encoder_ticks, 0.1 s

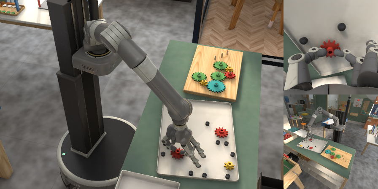R joints 46 57 33 92 -54 48 -6, 618 -236 22, 4 0 -100, 100 -3 4, 19, tips 0 -23 157, 30 113 167, 0 19 159, -30 112 167. Torso joints 794. Base. Camera 950 -1252 1350, -34 66 -67, 89 46 0
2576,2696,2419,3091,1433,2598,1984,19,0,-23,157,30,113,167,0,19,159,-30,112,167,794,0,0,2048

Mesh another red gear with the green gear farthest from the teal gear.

2583,2669,2430,3101,1445,2616,1971,4,0,-19,155,30,105,172,0,13,157,-30,104,172,794,0,0,2048
